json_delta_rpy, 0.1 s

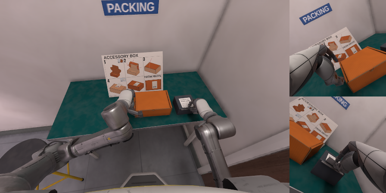R 511 -304 99, 50 4 -87, 86 7 50, 0, tips 18 46 134, 22 57 135, 7 47 74, -11 44 66. L 515 36 170, 34 -19 -92, -94 2 -35, 39, tips 12 -13 134, 16 -89 135, 7 -47 80, -11 -44 71. Base. Head -3 50. Camera 130 -5 674, 64 -3 -77, -5 -100 0

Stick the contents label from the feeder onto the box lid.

{"right": {"position": {"x": 1.9, "y": 0.2, "z": 5.9}, "index": {"index_x": -0.3, "index_y": 1.4, "index_z": 0.4}, "ring": {"ring_x": 0.0, "ring_y": 0.5, "ring_z": -1.0}}}
